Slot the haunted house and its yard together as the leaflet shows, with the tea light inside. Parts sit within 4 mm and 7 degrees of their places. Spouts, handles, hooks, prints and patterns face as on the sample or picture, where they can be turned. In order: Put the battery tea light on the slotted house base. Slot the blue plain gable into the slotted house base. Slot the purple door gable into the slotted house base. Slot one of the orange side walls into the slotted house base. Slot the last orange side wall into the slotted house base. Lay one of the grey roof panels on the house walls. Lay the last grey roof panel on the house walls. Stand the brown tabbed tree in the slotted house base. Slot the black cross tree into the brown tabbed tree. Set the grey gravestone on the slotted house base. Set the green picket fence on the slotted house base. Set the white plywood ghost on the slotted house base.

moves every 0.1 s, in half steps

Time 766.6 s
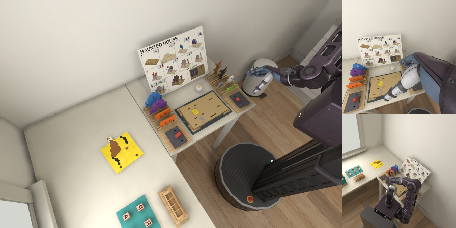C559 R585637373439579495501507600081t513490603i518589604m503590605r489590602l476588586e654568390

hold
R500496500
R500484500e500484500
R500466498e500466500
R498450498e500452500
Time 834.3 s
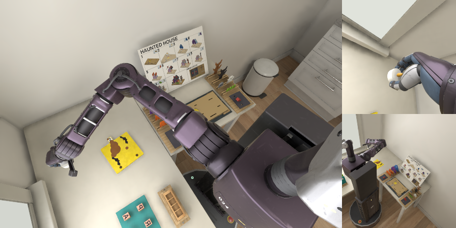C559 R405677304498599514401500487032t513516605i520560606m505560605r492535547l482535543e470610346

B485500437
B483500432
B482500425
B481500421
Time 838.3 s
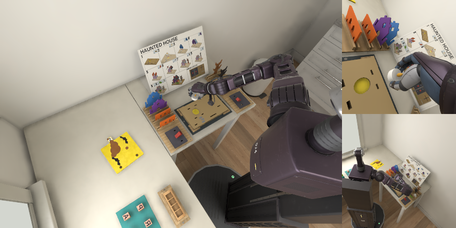C559 R540705399499599517411491544032t513516605i520560606m505560605r491536547l482535543e623640398

R518558424492482489500
R513552443491486491500
R507540467493492493500
R502528486497496495500t502511498i498493498
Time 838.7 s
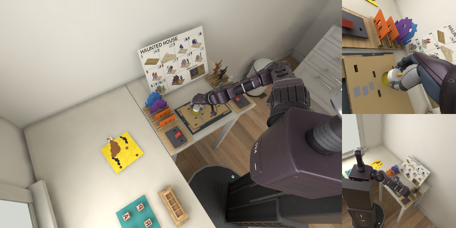C559 R542714389503599512407498537032t513516605i520560605m505560605r491536547l482535543e623646395

R501514496498498498500
hold
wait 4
R498500500
hold
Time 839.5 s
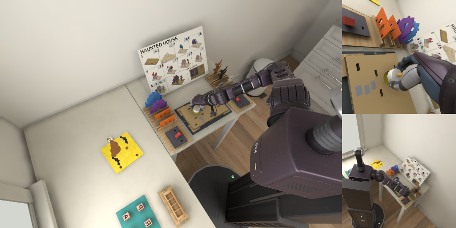C559 R542715390503599512407499536032t514515605i519560605m505559605r491536547l482535543e623647394

hold
hold
R498506498
R498512498t500512498i500494499m501496499
R498516498
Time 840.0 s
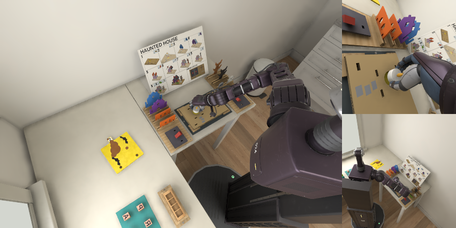C559 R542717390503599512407499536032t513515605i520560605m505560605r491536547l482535543e623648394

R500516498
R500514498
R500512498
R498510498
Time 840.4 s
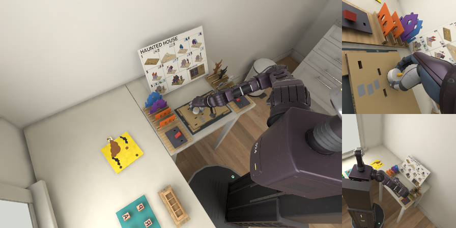C559 R542719389504599512407499536032t513516605i520560605m506560605r491536547l482535543e623650393

R498510500
R498508500
hold
R500502498
hold
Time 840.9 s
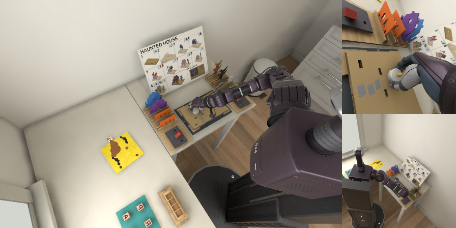C559 R542721390503599512407499536032t513516605i520560605m506560605r491536547l482535543e623651392

hold
R498500498t501506499i499497499m500498499
R498498498t501500500i500500501m500499500
Rt500498500i500502500m500502500
R498496500t500496500i500504500m500504500
R498496498t500492500i500509500m500510500r500500501l500500501
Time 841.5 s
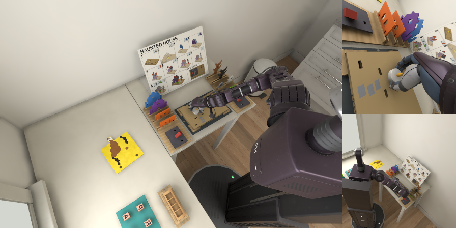C559 R542720390503599512407499536036t513513605i520562605m506562605r491536547l482535543e623651392

R498492498t500494500i500508500r500499504l500499504
R498490498t500497500m500505500r500499503
R498486500t500501500r500499505l500499502
Rm499500500r500500503l501498503
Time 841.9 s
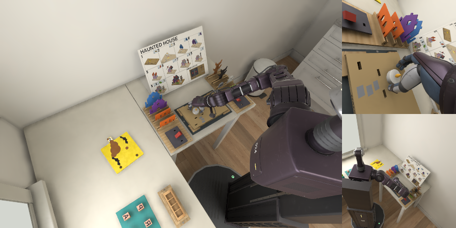C559 R542719390503599512407499536049t513508605i520570606m506570605r491535551l482534546e623650393

Rl501499503
Rr500500502
hold
Rl500500501
R500496498r500499501
